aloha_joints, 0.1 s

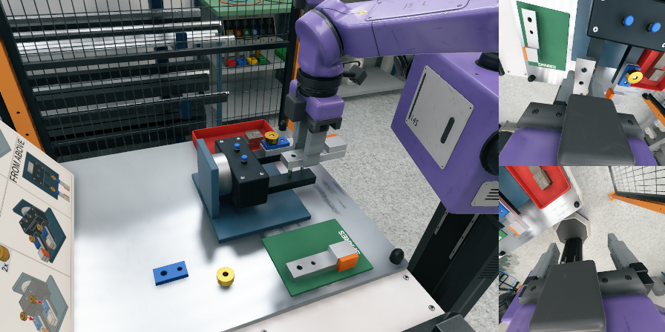R joints 152 50 64 111 -3 -124 99, 378 -192 235, 0 0 -100, 0 -100 0, 94. L joints 161 24 37 110 -8 -85 88, 428 135 145, 0 1 -100, 33 -94 -1, 30. Torso joints 670. Base. Camera 565 640 502, -6 -79 -61, -100 4 5
[2.806, 0.419, 0.649, 1.913, -0.139, -1.484, 1.534, 0.32, 2.659, 0.869, 1.120, 1.937, -0.050, -2.172, 1.735, 1.00, 0.670, 0.000, 0.000, 0.000]

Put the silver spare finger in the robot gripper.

[2.781, 0.379, 0.689, 1.906, -0.133, -1.454, 1.562, 0.20, 2.661, 0.865, 1.120, 1.934, -0.047, -2.173, 1.736, 1.00, 0.670, 0.000, 0.000, 0.000]
